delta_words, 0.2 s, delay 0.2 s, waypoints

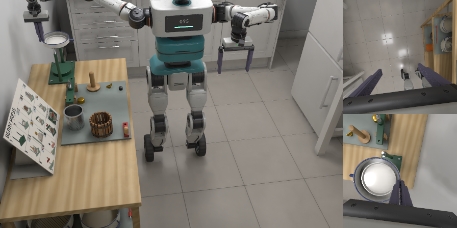R -734 1107 1914, 0 100 -1, -99 0 -16, 4. L 314 1020 1498, 0 100 0, -99 0 -16, 128. Base. Camera 1354, 1 66 75, 100 -1 0

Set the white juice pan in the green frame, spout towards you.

R left 2 down 81 away 2 tipaway 0 close 4 L right 1 B500500500
